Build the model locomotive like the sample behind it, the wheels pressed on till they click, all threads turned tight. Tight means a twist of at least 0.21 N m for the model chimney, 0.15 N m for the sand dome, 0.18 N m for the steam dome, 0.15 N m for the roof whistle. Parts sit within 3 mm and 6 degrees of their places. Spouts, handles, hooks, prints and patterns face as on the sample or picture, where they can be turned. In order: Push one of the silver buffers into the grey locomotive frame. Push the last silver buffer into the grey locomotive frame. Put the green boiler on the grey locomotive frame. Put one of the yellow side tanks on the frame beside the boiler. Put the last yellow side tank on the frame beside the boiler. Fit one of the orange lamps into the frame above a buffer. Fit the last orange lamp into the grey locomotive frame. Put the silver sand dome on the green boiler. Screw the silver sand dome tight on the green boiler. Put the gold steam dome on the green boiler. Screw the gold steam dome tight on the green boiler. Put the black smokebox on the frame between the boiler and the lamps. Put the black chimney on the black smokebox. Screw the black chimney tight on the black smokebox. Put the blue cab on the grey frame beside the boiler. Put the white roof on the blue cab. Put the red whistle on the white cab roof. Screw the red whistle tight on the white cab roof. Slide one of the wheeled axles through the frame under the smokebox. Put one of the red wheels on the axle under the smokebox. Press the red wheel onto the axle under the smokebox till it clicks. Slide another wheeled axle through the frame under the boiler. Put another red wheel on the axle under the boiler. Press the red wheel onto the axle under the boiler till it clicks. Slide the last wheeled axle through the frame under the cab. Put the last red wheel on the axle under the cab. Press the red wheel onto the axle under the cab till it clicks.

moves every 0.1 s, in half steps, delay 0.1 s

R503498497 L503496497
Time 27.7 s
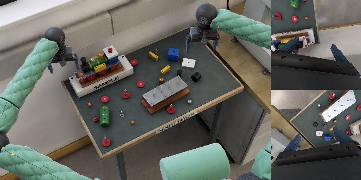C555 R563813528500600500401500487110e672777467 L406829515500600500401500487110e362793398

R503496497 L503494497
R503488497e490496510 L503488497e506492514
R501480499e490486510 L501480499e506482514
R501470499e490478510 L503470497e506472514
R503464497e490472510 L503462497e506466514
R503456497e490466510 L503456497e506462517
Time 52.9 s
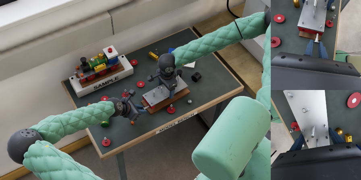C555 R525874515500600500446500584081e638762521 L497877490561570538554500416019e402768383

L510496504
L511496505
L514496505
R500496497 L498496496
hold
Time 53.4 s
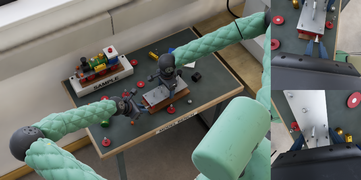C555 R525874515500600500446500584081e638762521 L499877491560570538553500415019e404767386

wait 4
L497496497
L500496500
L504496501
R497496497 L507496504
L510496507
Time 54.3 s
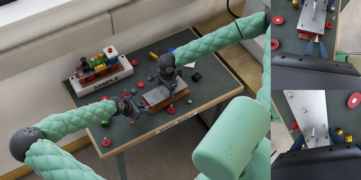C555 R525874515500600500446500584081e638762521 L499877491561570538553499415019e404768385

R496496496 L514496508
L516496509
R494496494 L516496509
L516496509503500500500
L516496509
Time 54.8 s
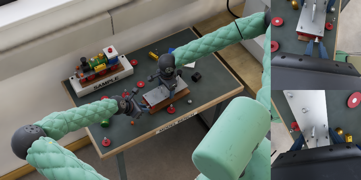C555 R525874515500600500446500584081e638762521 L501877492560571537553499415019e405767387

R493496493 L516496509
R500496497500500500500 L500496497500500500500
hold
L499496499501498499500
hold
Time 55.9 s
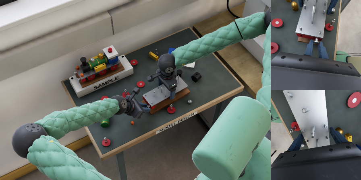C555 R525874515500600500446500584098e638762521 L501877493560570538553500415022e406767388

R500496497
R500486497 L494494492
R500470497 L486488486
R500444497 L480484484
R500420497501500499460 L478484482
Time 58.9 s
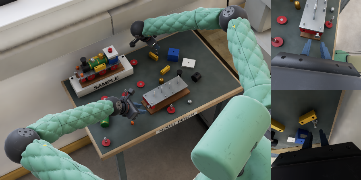C555 R515875592542587526446501584025e594766525 L496874490560570538554500416031e402764382

R500498497
hold
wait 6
R503494497 L504496498
hold
hold
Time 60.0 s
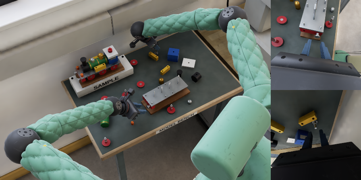C555 R515876592542587526446500584025e594767525 L496874490560570538554500416031e402765382

hold
R501506499501500499500
R501518501
R501528501501502499500
R500528500
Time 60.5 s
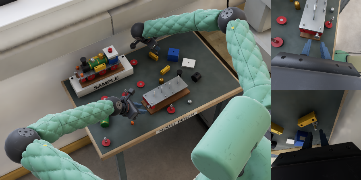C555 R516878592542587526446500584025e593768525 L496874490560570538554500416031e402764382

R500522497
R501510496
R501502496
hold
R500496497500500500475
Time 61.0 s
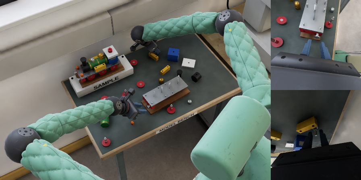C555 R516883592543587526447500585025e591771525 L496874490560570538554500416031e402764382

hold
hold
hold
hold
hold
R501482496 L491490497501500499504
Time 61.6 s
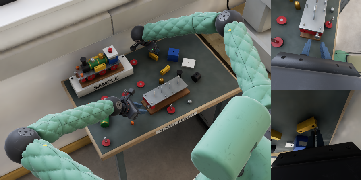C555 R516883592543587526447500585007e591771525 L496874490560570538554500416031e402764382

R501466493501500501500 L477482498503500497500
R494450478497500509500 L455466496504500493500
R486442459491500516500 L439454494505500491500
R480434443485500524500 L428448495507498490500
R474432429480500530500 L432448496507498490500
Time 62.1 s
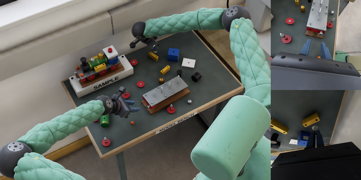C555 R514874587536591523447499585007e597766526 L486867490563566541554500416035e396770372

R473436421478500535500e551488499 L448460497505500491500e482548455
R471440417477500536500 L465472499
R471452414478500535500 L480484501503500497500
R468460409477500536500 L487488499
R465472403477500536500 L494494497
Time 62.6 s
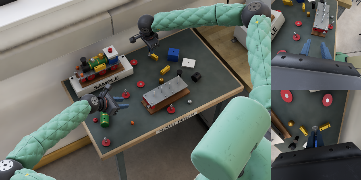C555 R507859567507600505447499585007e616761525 L475860489566561543554501416035e390775360

R463478399477500536500
R462488395477500536500e528526496 L500498497
R463494393478500535500e524530495
R462496392478500535500e524530495
R463496391477500536500
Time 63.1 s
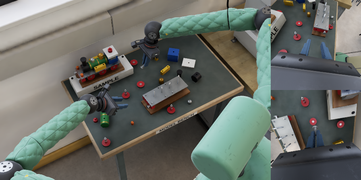C555 R498856541477596486447499585007e630766523 L474859489566561543554501416035e390776358

R465498392477500536500
R465498395477500536500
R465500395477500536500
R465502395477500536500e508548494
R466504399480500533500e501544496
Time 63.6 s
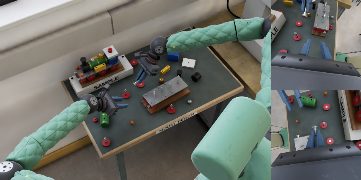C555 R490856514449580468447500585007e638775521 L475860489566561543554501416035e390776359

R468504409481500532500
R475504427485500524500
R485500452489500517500
R492500470495500511500
R495500482
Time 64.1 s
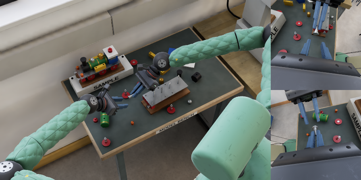C555 R484857497434563458447500585007e641784519 L474860489566561543554501416035e390776359

R498498490499500501500
hold
hold
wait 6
L507494501
L516494507501502499500
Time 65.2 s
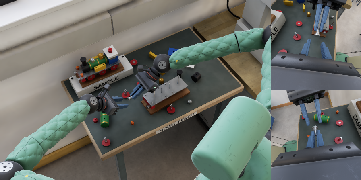C555 R483857495433561458447500585007e641785519 L474860489566561543554501416035e390776359

L522494512
L522494512
L517492508500500500500
L511494503
hold
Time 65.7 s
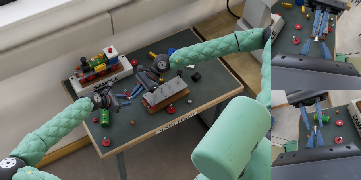C555 R483857495433561458447500585007e641785519 L479859492567560543553500415035e392777363

hold
L500496497500500500465
hold
hold
L500498497
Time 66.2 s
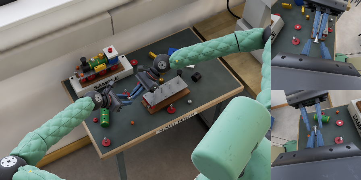C555 R483857495433561458447500584007e641785519 L480858493567560543553500415021e392776363

hold
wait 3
R500496497501500501521
hold
hold
hold
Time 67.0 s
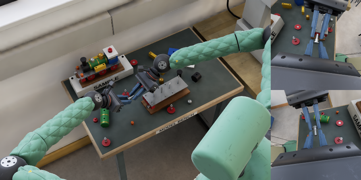C555 R483857495433561458446500584028e641785519 L480859493567560543553500415019e392776363

R504492498
R513486504
R527480512501500496500 L496498496
R546480521505500489500 L490500490
R553490526512500481540 L490506490499500501500
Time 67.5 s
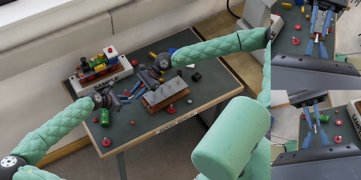C555 R486856497434562458446500584028e644784518 L479859493567560543553500415019e392777363

R557506524518500473540e506462503 L497518494497500503500
R554520521520500467540 L510534504496500507500
R554524524522500465540 L523554514495498511500
R553524523522500465532 L533562520493498513500e539500573
R557524521522500465500 L537562522493498513500e544502578
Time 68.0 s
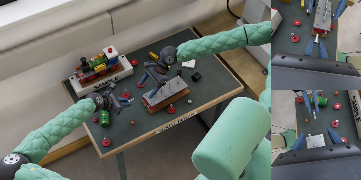C555 R500858504450581469447500585084e649775518 L480866493564564541554500416019e394777367

R556522520522498465500 L533546518495498509500e540504565
R554520518522498465500 L527524512497500506500e531504549
R551518518522500465500 L519508509
R553518520522500465500 L513500504
R550516520520500467500 L507498501
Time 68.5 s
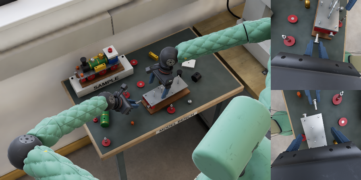C555 R514865510477596486446499584098e647770519 L488877499560570539554500416019e401774381

R546514516516500471500e468488511
R533510512512500478500e472492509
R521504507508500486500
R511502500504500493500
hold
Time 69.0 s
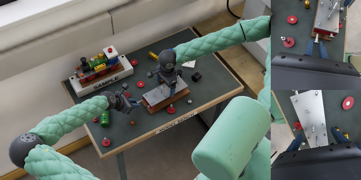C555 R524868515498600499446500584098e643767520 L489877499560570539554500416019e402774382

hold
R500496497
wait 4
R500506494501498499500
R500514494
R500520494
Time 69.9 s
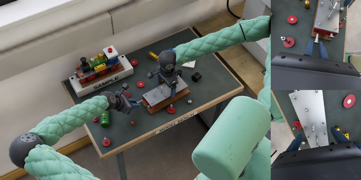C555 R525869515500600500446500584098e643768520 L489877499560570539554500416019e402774382

R500518497
R500514497
R500508497
hold
R500498497
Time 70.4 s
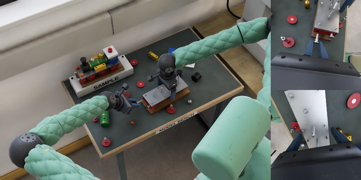C555 R525874515500600500445500584098e642770520 L489878499560570539554500416019e402774382

R500496497500500500471
hold
hold
hold
hold
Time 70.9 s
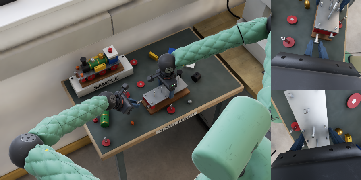C555 R525874515500600500445500584081e641770520 L489878499560570539554500416019e402774382

hold
L503496497
L506494500
L507494501
L507494501
L510496501
L511496503
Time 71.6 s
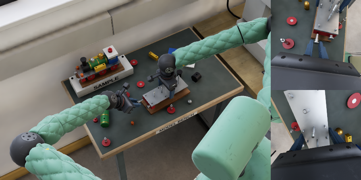C555 R525874515500600500446500584081e642770520 L490877500560570539554500416019e403773383

L510496504
L509496503
L510496504
L511496505
L511496505
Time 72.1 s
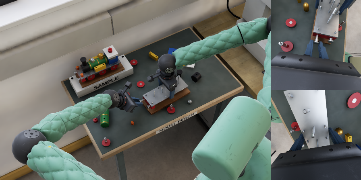C555 R525874515500600500446500584081e642770520 L492877501560571538554500416019e404773386

L513496507
L513496507
R500496497500500500500 L498496496500500500500
hold
hold
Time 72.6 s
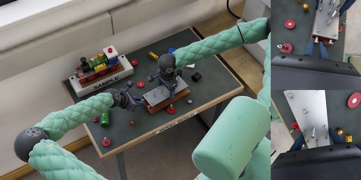C555 R525874515500600500446500584081e642770520 L494877502560571538554500416019e405773387

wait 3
L497496497
L500496500
R499496499 L503496503
L506496506501498499500
R497496497 L510496507
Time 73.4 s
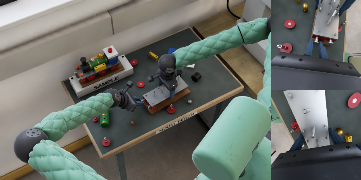C555 R525874515500600500446500584081e642770520 L494877502560571538554500416019e405773387

R496496496 L512496508
L513494510
L513494510
R494496494 L512496508503498500500
R500496497500500500500 L500496497500500500500
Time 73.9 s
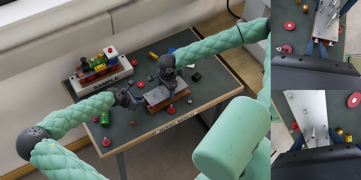C555 R525874515500600501446499584081e641770520 L495877503560571538554499416019e406773388

L500496497501500499500
hold
L500496497
hold
hold
R500496497
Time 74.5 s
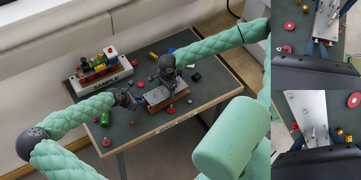C555 R525874515500600501446499584081e642770520 L495877503560570538554500416019e406774388

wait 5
R500496497
hold
hold
R500496497500500500517 L499494499500498500512
hold
hold
hold
